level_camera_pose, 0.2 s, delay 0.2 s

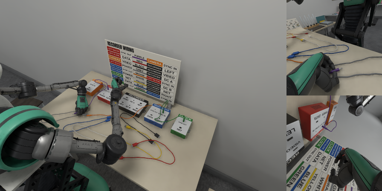R -137 728 863, 60 18 78, -80 0 61, 10, tips 17 29 107, 18 65 108, 7 44 74, -10 40 66, -22 40 59. L -483 920 747, -42 88 -23, -46 1 89, 0, tips 18 -35 107, 18 -56 109, 7 -44 74, -10 -40 66, -21 -39 60. Base. Camera 917, -1 70 71, 100 1 0
R466682466560518578420500561010t500500500i500500500m500500500r500500500l500500500 L379730437458588477454501589000t500500500i500500500m500500500r500500500l500500500 B500500500

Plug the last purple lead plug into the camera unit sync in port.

Rt500499500l500500499 L379727437457588477454500589000t500495497i501507496m500500498r500500498l500500498
